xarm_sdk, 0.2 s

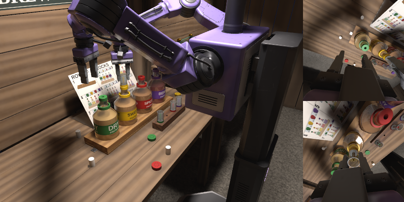R 501 66 277, 0 0 -100, -64 -77 0, 34. L 487 268 347, 0 0 -100, 26 -97 0, 56. Base. Camera -190 795 671, 52 -72 -46, -81 -58 -1
right.set_servo_cartesian([501.2, 66.1, 276.8, -179.8, 0.1, -39.7])
right.set_gripper_position(305)
left.set_servo_cartesian([487.3, 268.3, 346.9, 180.0, 0.0, 15.0])
left.set_gripper_position(507)
base.move(0.0, 0.0, 0.0)

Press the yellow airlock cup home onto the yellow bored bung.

right.set_servo_cartesian([501.5, 65.9, 262.8, -179.8, 0.0, -39.2])
right.set_gripper_position(2)
left.set_servo_cartesian([490.0, 268.8, 345.9, 180.0, 0.1, 15.0])
